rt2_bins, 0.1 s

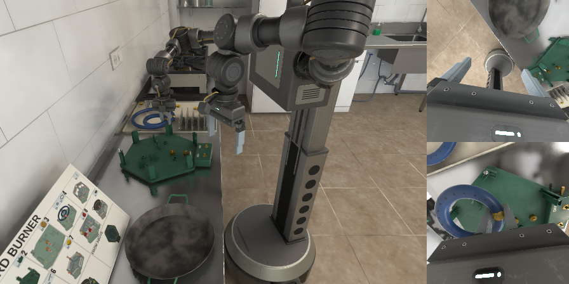R 528 -286 142, 0 0 -100, -94 34 0, 24. L 418 324 383, 0 0 -100, 38 -93 0, 110. Base. Camera 622 927 790, -23 -81 -54, -96 28 -1

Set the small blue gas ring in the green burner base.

0 128 148 124 128 128 128 255 128 128 128 128 128 128 0 128 128 128
